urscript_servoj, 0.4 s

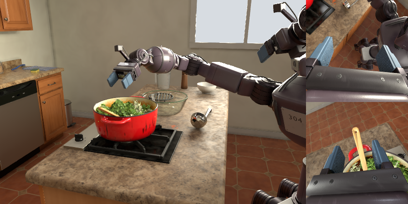R joints 116 89 -77 77 -54 40 -24, 851 -403 1211, 76 47 -45, 52 -86 -2, 60. L joints 113 49 -20 108 -53 85 -2, 487 18 1344, -27 -76 -60, -96 28 8, 94. Torso joints 131. Camera 1195 527 1436, -45 -84 -30, -88 48 0
servoj([2.0312, 1.5530, -1.3492, 1.3423, -0.9501, 0.6924, -0.4223]) # right
rq_move(92) # right
servoj([1.9677, 0.8524, -0.3567, 1.8846, -0.9253, 1.4901, -0.0262]) # left
rq_move(0) # left
set_torso([0.131])

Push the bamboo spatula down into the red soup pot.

servoj([2.2224, 1.6502, -1.3913, 1.3949, -1.1857, 0.9732, -0.1284]) # right
